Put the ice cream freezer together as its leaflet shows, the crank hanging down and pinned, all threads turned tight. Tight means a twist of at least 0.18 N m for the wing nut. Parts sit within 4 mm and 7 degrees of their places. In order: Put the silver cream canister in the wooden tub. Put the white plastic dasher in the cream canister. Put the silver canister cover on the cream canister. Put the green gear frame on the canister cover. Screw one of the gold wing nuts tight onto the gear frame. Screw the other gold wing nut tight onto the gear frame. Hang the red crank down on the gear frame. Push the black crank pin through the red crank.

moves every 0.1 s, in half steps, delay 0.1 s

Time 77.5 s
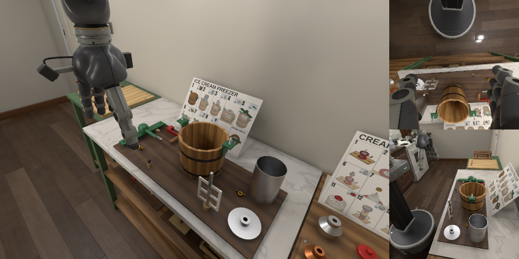C534 R455562346500600500433500575152t500408676i530590678m500590678r470590678e395453278

hold
B505500495
B518500483
B534499468
R509504504 B544498457
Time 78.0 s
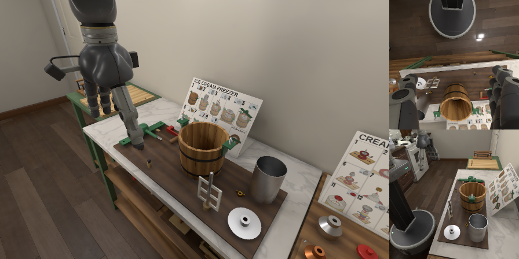C534 R461562346501600500436500577152t500408676i530590678m500590678r470590678e398453280

B547498455
B541499461
R497498497 B529499473
B512500488
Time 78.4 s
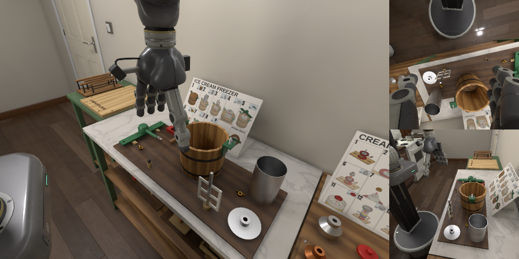C534 R488563348500600500447500585152t500408676i530590678m500590678r470590678e418453291

R494498499
hold
hold
hold
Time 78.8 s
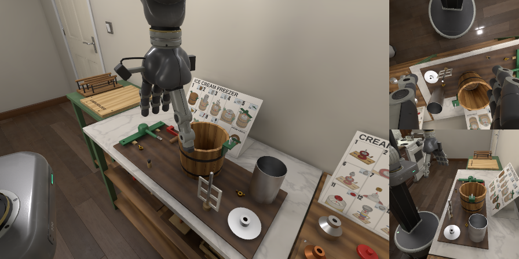C534 R488562347500600500447500585152t500408676i530590678m500590678r470590678e418453291

hold
hold
hold
R500500500
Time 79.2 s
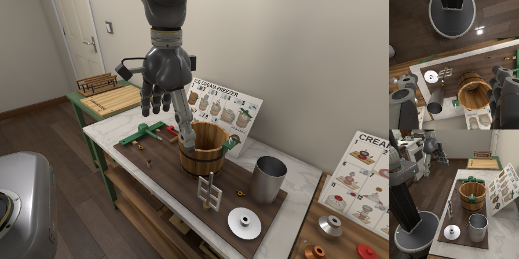C534 R488562348500600500447500585152t500408676i530590678m500590678r470590678e418453291

hold
R502500500t500504500i500496500m500496500r500496500
R518506504500498500500t500512500i500488500m500488500r500488500
R539514509500496500500i500489500m500489500r500489500
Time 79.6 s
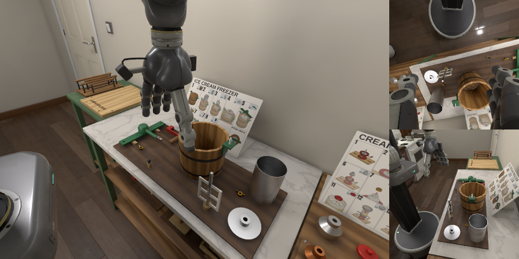C534 R489562348500600500447500585152t500411676i530587679m500587679r470587679e418453291

R568526518500494500500t500510499i500490499m500490499r500490499
R591536523500492500500t500508499i500491499m500491499r500491499
R607542527500490500500t500507500i500496500m500496500r500496500
R613542526500490498500t500500501
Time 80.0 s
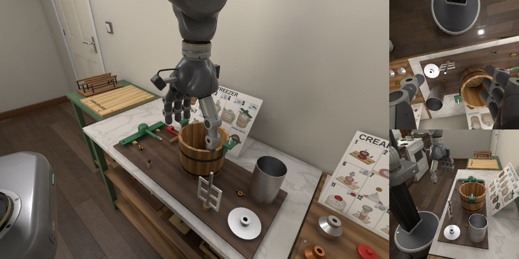C534 R505569352499600500442500582125t500424676i530572678m500572678r470572678e431455299

R611544526500490498500t500504502i500494501m500494501r500494501
R611548528502488499500t500502499i500498500m500498500r500498500
R609552527502488499500t500501499
R607554527501490496500t500510500i500496500m500496500r500496500
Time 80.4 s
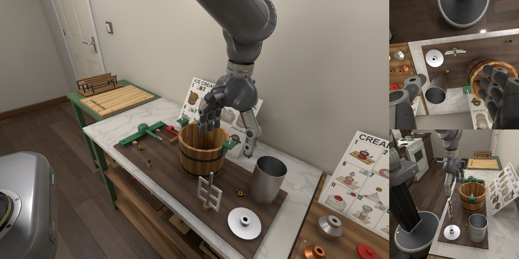C534 R533581358498600499435499576120t500426677i530570678m500570678r470570678e459467312

R605558526501490496500t500501500i500501500m500501500r500501500
R605562526503488497500
R603564524503488497500t500497499
R597564523500490498500
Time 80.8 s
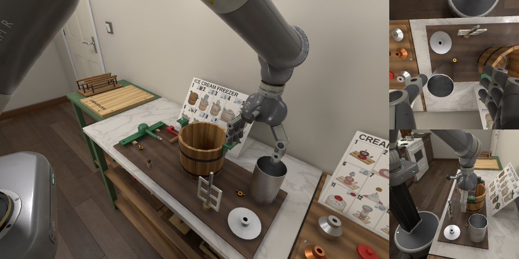C534 R556594364499600500429500570118t500428677i530570678m500570678r470570678e478485320

R583560521500492498500
R570550518503492497500
R549532511503494497500
R527518506
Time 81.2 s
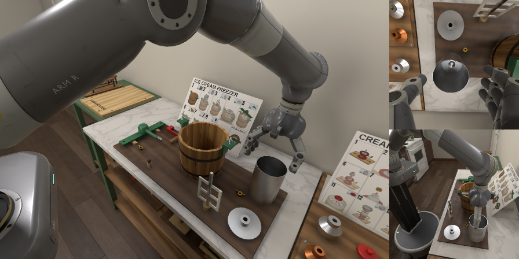C534 R571605367499600500425499566119t500427676i530570678m500570678r470570678e489499323

R511508505501498496500
hold
R500498500
hold
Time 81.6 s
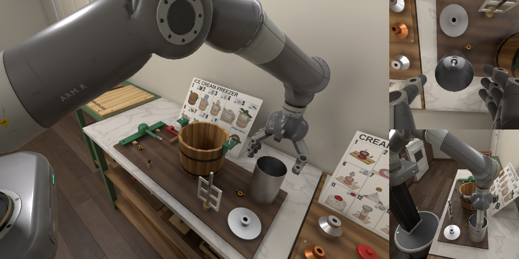C534 R573607368500600500424500565119t500427676i530570678m500570678r470570678e491504324

hold
hold
R502512500
R502528500t500506500i500497500m500497500r500497500
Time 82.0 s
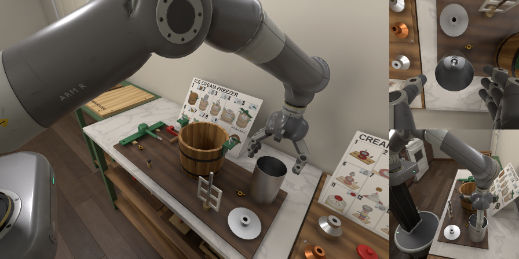C534 R573607368500600500424500565119t500427676i530570678m500570678r470570678e491503324

R500542502t500514500i500489500m500489500r500489500
R500544502t500512500
R500532500i500489500m500489500r500489500
R500518500t500493500i500489500m500501500r500489500
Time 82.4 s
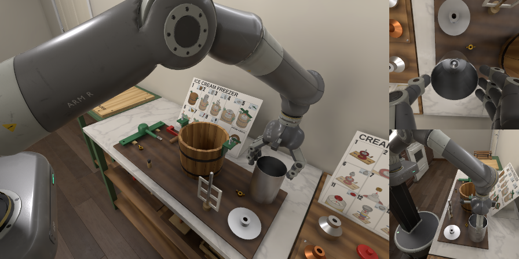C534 R573615368500600500424500565102t500437676i530561678m500562678r470561678e493507325

Rt500492500i500489500r500489500
Rt500497500i500501500m500500499r500501500
Rt500509501i500500499m500495500r500501500
Rt500518500i500496499m500491500r500497499
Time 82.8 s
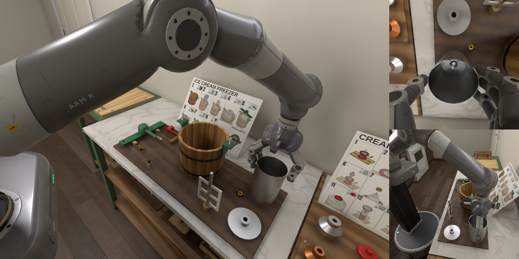C534 R573617368500600500424500565104t500434676i530554678m500561678r470554678e493508325

Rt500525499i500488499m500486500r500488499
Rm500485500
Rt500522499i500487500m500483500r500489500
hold
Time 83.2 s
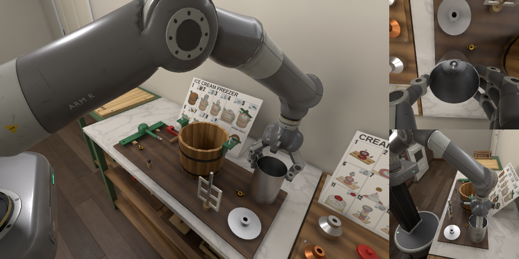C534 R573617368500600500424500565099t500438676i530552678m500560678r470551678e493508325

Ri500488499r500490499
hold
hold
R500482502
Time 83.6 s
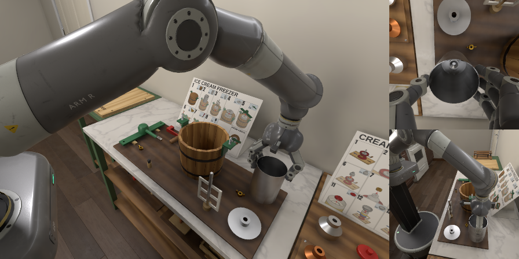C534 R573617368500600500424500565099t500438676i530551678m500560678r470551678e493508325

R498464501
R493436504
R486414507
R479394512
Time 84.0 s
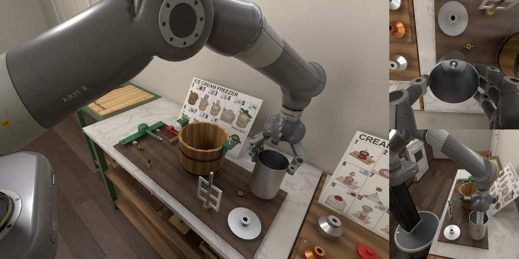C534 R572607369500600500424500565099t500438676i530551678m500560678r470551678e491504324

R476388513
R476384515
R476384515
R474386515
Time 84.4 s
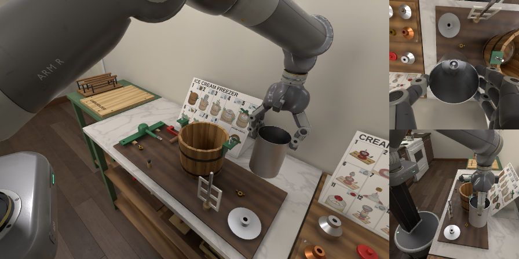C534 R566580372501600500424500565099t500438676i530551678m500560678r470551678e482491323

R472388516
R457398525
R440414537
R419438549
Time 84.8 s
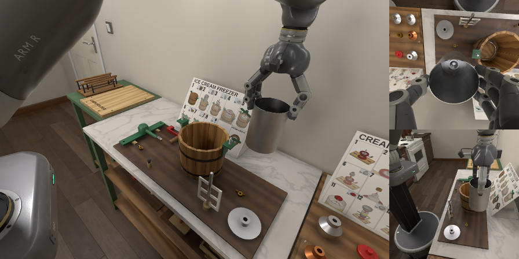C534 R559560377501600501424500565099t500438676i530551678m500560678r470551678e477485323

R407462554
R402484557e442464513
R402496559
R402506559
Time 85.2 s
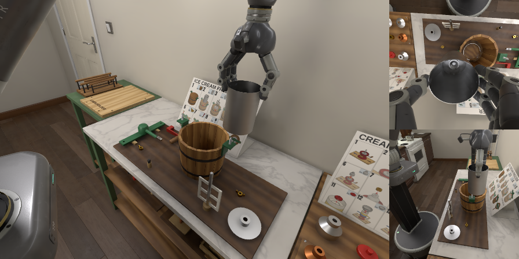C534 R539553389501600500424500565099t500438676i530551678m500560678r470551678e464476325

R407514554
R419516547502500500500
R434514538
R455508525
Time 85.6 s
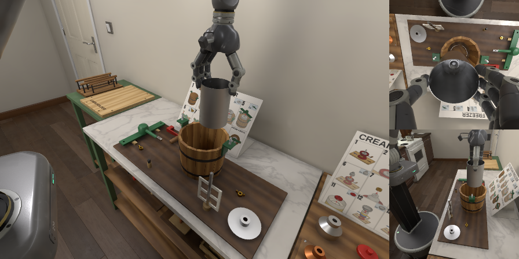C534 R519556401501600501424500565099t500438676i530551678m500560678r470551678e455471327

R474504515
R490500506
R498498501
hold
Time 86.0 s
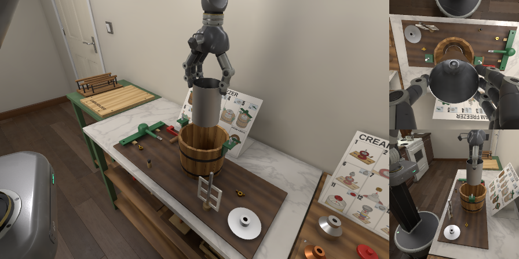C534 R514558404501600501424500565099t500438676i530551678m500560678r470551678e453470328

hold
hold
hold
R500498498
